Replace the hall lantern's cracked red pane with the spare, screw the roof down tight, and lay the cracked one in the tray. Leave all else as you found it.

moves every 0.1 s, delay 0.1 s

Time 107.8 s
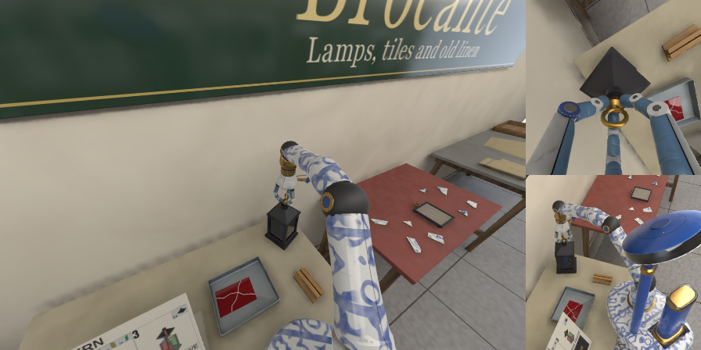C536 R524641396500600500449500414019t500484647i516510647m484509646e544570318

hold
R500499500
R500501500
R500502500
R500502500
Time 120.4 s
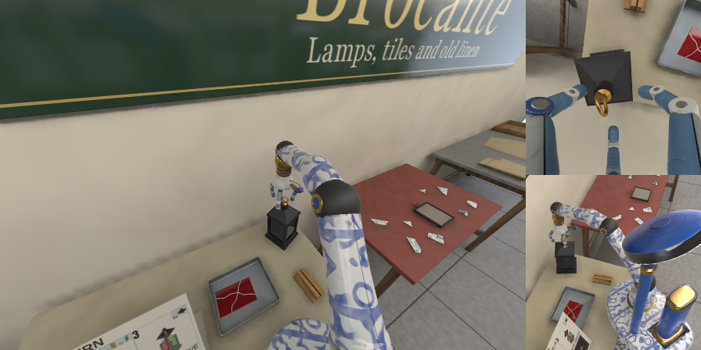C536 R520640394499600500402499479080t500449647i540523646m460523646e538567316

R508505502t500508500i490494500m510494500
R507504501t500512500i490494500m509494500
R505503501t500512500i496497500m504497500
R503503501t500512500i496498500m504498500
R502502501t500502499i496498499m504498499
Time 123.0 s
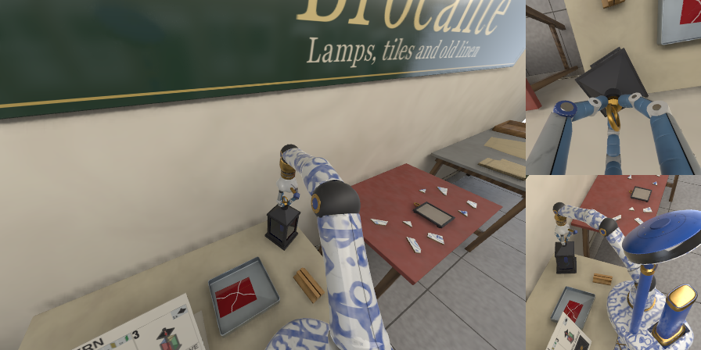C536 R524644396499600500407499538019t500483645i516508646m486509645e537568316

R500499500500551500500t500523486i468484476m528483478
R501499500500551500500i468485476
R501498500500550499500
R501498500500550499500
R501498500500551500500e487501498
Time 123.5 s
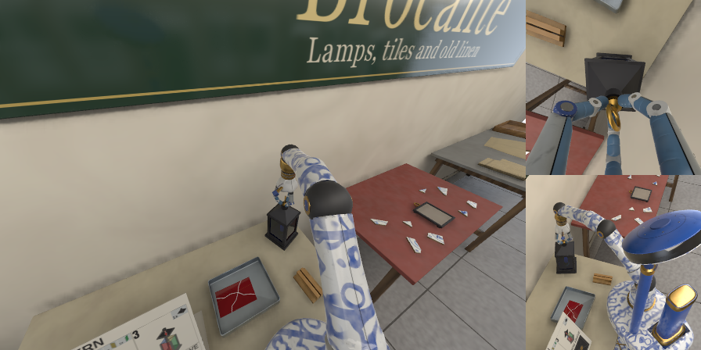C536 R524644395499600500478500598018t500483645i516507645m486509645e533568316

R500498500500551500500
R500498500500551500500i467486476m527481478
R501498500501551500500
R501498500501547499500i466488476
R500498501500529500500
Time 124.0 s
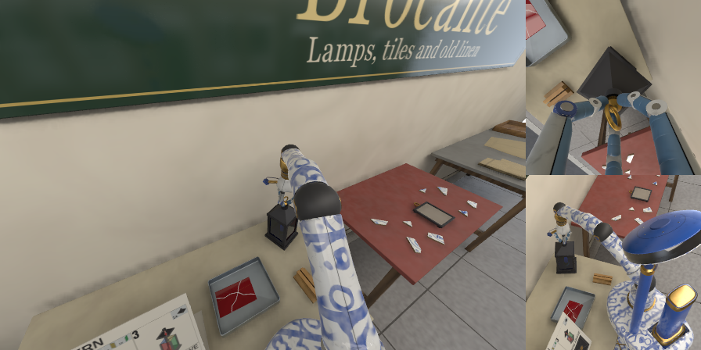C536 R524644395499600501561500579018t500483645i517505645m487510645e528568315

R501498501500510500500i464492476m525477478
hold
Ri464494476m523475478
Rt500517490i471492482m521483484
R501498500500499500500t500506497i490498496m507493496
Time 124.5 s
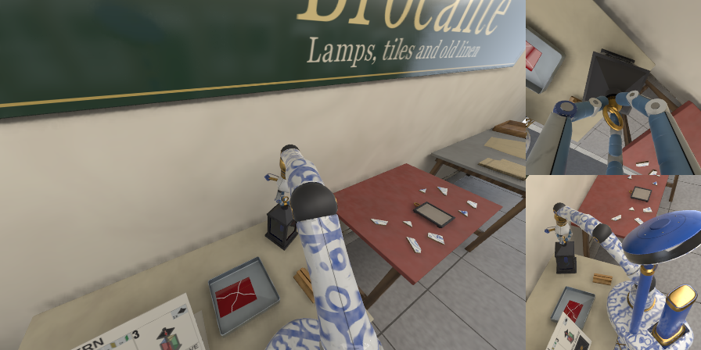C536 R524644395499600501579500562018t500483645i517503645m488511644e526568315

Rt500499500i501500500m500501500
Rt500499500i501501500m499501500
R500498501500501500500t500499500i501501500m498501500
Rt500499500m498501500
R500497500t500495500i505505500m494502500
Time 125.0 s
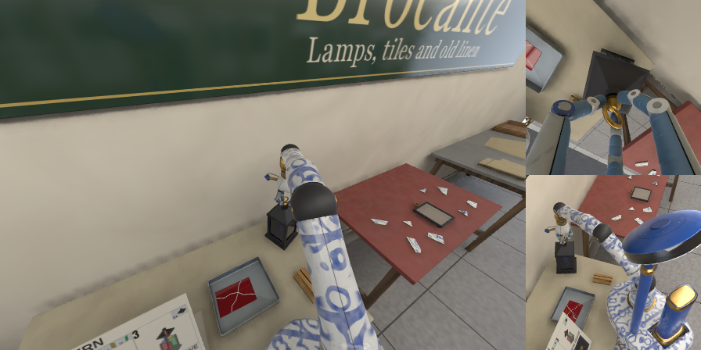C536 R524643396499600501579500561024t500479646i520503646m486513645e526568315

R500485499t500487500i509510500m488504501
R500471499t500482501i512513501m484506502
R500463498502499500500t500488501i509511501m487505501
R501463495503497500500m491503501
R501471490507493499500
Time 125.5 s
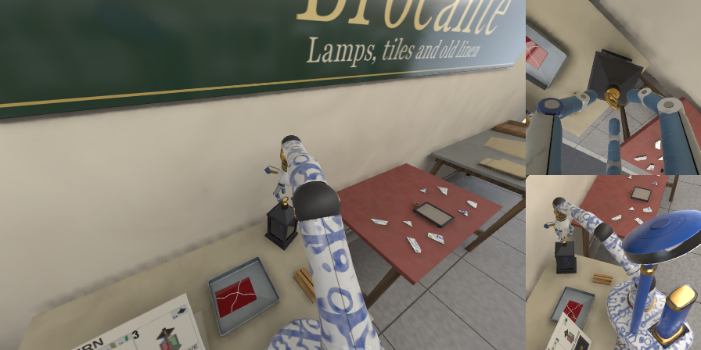C536 R524633395499600502579499562054t500463646i530516646m472518647e527566313

R501480487511490499500m498500500
R502484484512489499500i501501500
R502485483513488499500
R502486484513488499500
R502486484512489500500
